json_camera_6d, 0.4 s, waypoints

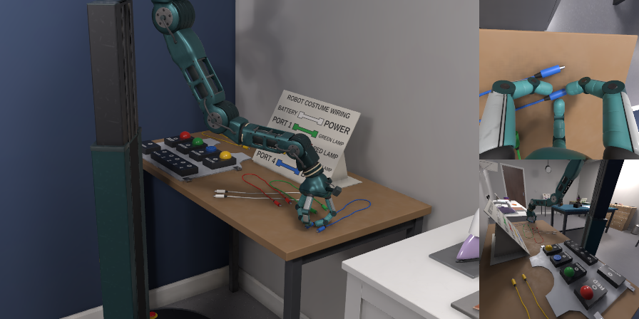R 212 199 1926, -14 99 5, -99 -13 -10, 24, tips 0 -21 136, 18 10 137, -18 10 137. Base. Camera 825, 0 -94 -33
{"arm": {"position": [0.212, 0.199, 1.926], "rotation": [0.090, 0.061, -0.994, -0.987, -0.130, -0.098], "gripper": 0.024, "thumb": [0.000, -0.021, 0.136], "index": [0.018, 0.010, 0.137], "middle": [-0.018, 0.010, 0.137]}, "base": [0.000, 0.000, 0.000]}

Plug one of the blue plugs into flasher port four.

{"arm": {"position": [0.213, 0.209, 1.930], "rotation": [0.090, 0.061, -0.994, -0.987, -0.130, -0.098], "gripper": 0.024, "thumb": [0.000, -0.021, 0.137], "index": [0.017, 0.010, 0.137], "middle": [-0.017, 0.010, 0.137]}, "base": [0.000, 0.000, 0.000]}
